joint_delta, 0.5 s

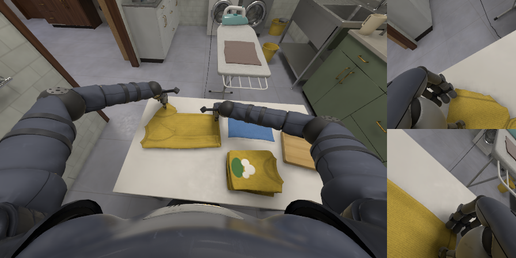R joints 62 33 -90 88 28 -58 75, 604 -132 16, 3 0 -100, 100 0 3, 30, tips 15 25 124, 21 69 125, 4 70 125, -12 70 122, -27 72 110. L joints 79 27 -108 68 53 -46 69, 683 175 38, -3 0 -100, -100 -8 3, 36, tips 15 -21 124, 21 -73 126, 4 -72 125, -13 -73 122, -28 -76 110. Torso joints 732. Base. Head 0 57. Camera 119 0 630, 54 0 -84, 0 -100 0

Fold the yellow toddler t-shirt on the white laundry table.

R497499498496494503503501t500500500r500500500l500501500 L489501498498477521503501t500501500i500500500r500500500l500500500 B500500500 E499500
